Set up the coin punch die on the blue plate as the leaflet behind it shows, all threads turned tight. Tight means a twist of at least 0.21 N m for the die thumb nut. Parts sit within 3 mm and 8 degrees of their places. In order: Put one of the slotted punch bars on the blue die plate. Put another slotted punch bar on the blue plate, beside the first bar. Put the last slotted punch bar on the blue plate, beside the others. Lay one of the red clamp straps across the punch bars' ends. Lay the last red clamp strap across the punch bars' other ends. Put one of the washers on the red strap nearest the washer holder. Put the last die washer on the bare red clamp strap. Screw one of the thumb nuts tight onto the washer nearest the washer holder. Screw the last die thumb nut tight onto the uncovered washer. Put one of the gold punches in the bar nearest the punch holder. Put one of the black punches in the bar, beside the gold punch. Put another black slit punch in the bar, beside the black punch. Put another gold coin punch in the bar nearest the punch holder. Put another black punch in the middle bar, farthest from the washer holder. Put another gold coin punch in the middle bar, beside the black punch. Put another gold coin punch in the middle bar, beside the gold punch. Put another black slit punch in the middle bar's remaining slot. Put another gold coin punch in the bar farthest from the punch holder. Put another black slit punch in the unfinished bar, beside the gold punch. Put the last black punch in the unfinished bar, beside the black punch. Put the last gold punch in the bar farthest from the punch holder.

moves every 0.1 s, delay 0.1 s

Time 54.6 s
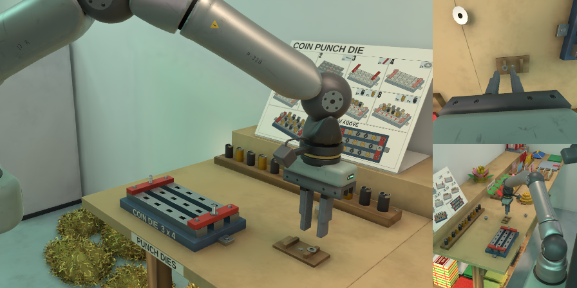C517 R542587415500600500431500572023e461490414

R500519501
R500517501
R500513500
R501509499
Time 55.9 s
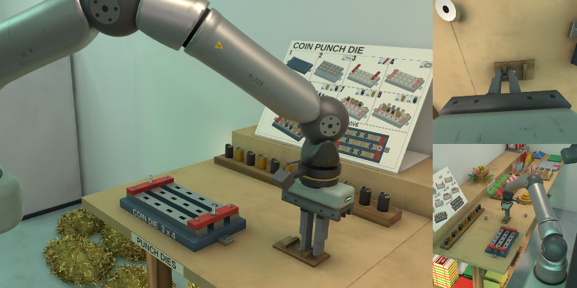C517 R542597415500600500431500572015e463495414

R499490501
R497482503
R486480510e488477500
R473483519
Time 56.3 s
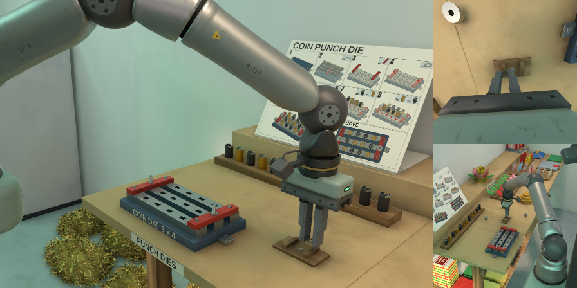C517 R541592416500600500431500572015e462492414

R465485525
R461488529
R459490529
R459491529
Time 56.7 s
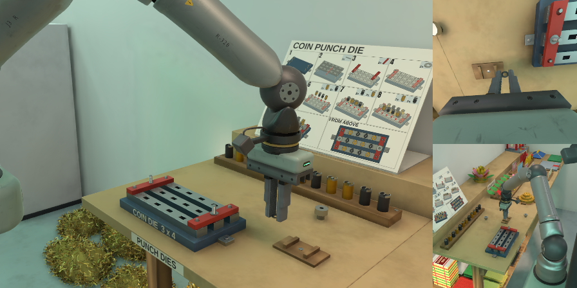C517 R525586427501600500431501572015e453477417

R460492529
R459492530
R459493529
R459494530
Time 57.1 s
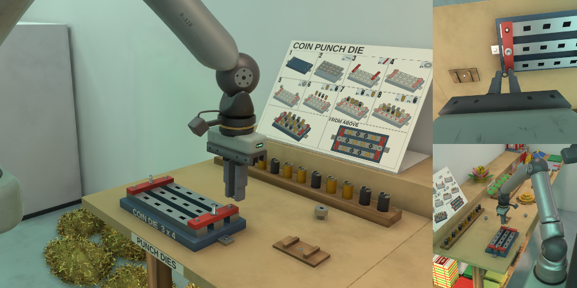C517 R509583438501600500431501572015e442464424

R459494530
R459494529
R459495529
R459496530
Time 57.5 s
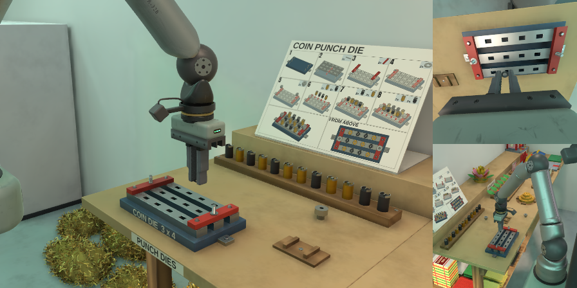C517 R488580452501600500431500572015e432455431

R459497530e479488511
R460499529
R464501526
R470504522
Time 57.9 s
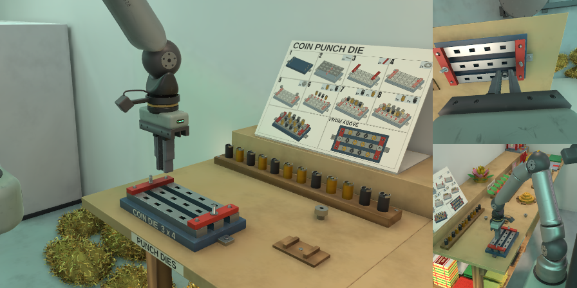C517 R470579464501600500431500572015e422450436

R482510512
R494514504
R500510501
hold
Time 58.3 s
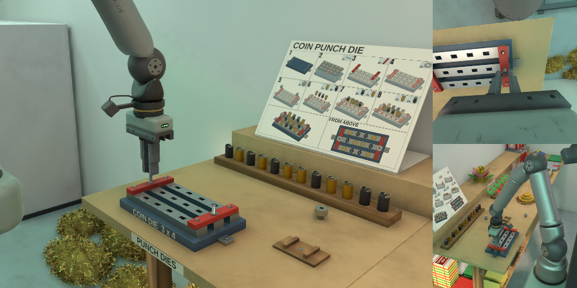C517 R464583469500600500431500572015e421449440

hold
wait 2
R499502500
R499503500
R500504500
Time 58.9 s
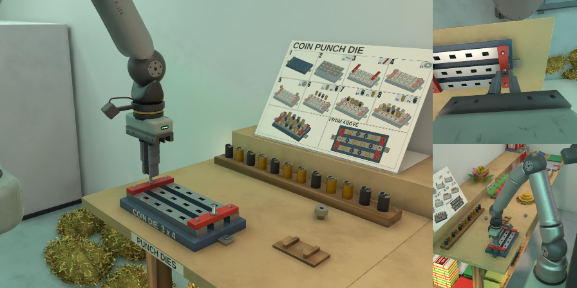C517 R464584469500600500431500572015e422450440

R500504500
R500505500
R500505500
R500505500
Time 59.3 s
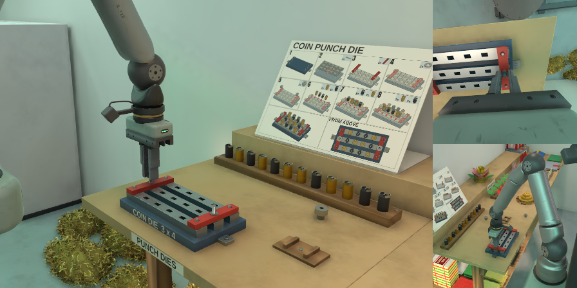C517 R464586469500600500431500572015e424451441

R500505500
R500505500
R500504500
hold
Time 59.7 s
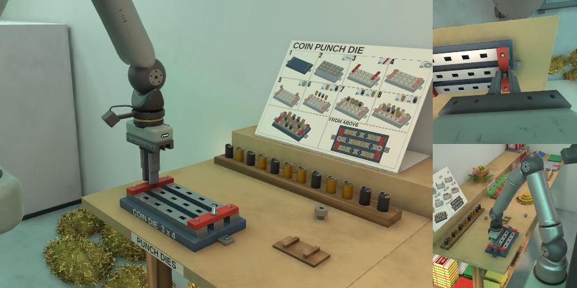C517 R464588469500600500431500572015e426452442

hold
R500500500
hold
R500500500500500500510
R500500500500500500508
hold
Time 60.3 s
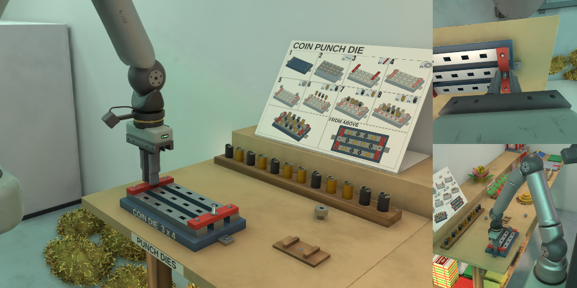C517 R464588469500600500431500572024e426452442

hold
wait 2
R501490498500499500517
R504481495
R512480484500496500500
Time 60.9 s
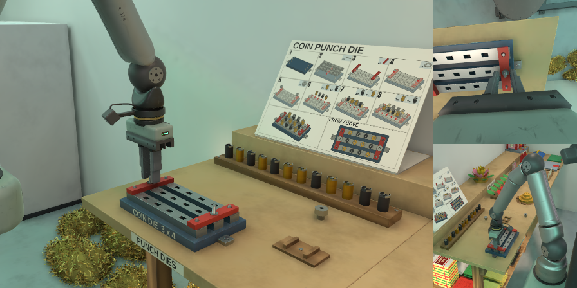C517 R464585468500600500430500571038e425451441

R522485473500493500500
R528489464500492500500
R530492461500491500500
R531495460500490500500
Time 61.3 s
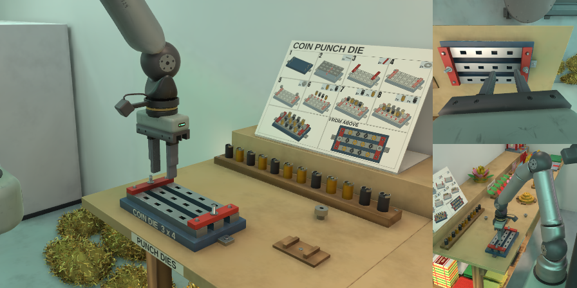C517 R473579458500600500424500565040e422449434

R531498460500490500500
R531499459500490500500
R532500459500490500500e514512474
R532500460500490499500e514513474
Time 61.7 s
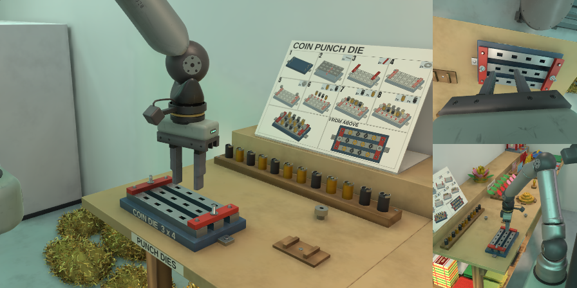C517 R488578438500600501414499551040e427453424

R531501460499491499500e514514476
R531502460499491500500e515516477
R531503460500490500500
R531503459500490500500
